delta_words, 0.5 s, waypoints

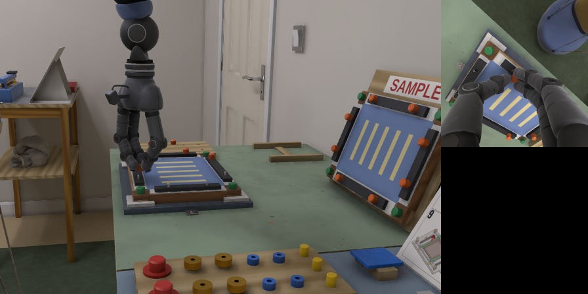R -163 261 963, 0 100 0, -76 0 64, 4, tips 0 -18 176, 15 7 177, -15 9 178. Base. Camera 339, 1 23 97, 100 -3 0

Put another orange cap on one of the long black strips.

R left 4 down 2 near 14 close 3t500502499i500498499m500498499 B500500500
